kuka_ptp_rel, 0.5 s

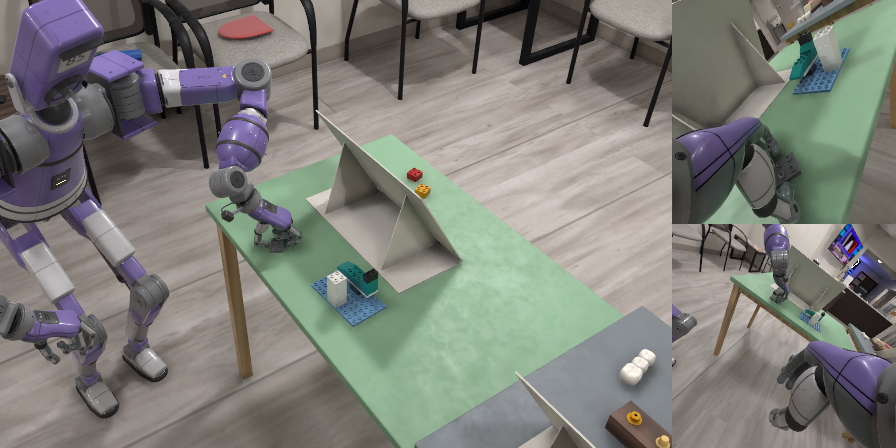R joints 115 69 -76 94 116 -70 -54, 517 -277 832, 0 0 -100, 27 96 0, 36, tips 15 21 124, 24 73 126, 6 72 125, -10 40 66. L joints 129 60 -117 121 42 -82 116, 505 289 717, 0 0 -100, -73 -69 -1, 26, tips 16 -19 106, 16 -76 107, 6 -44 74, -10 -40 66. Torso joints 263. Base. Camera 1504 -573 1913, -52 56 -65, 74 68 -1

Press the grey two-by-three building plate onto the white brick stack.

R: GRIP(36.1)
L: PTP_REL {A1 -0.30, A2 -0.09, A3 -0.06, A4 -0.25, A5 -0.25, A6 0.23, A7 0.10}
L: GRIP(18.8)
L: SET_thumb({thumb_x 1.1, thumb_y -5.9, thumb_z 0.3})
L: SET_index({index_x 1.0, index_y 4.3, index_z 0.7})
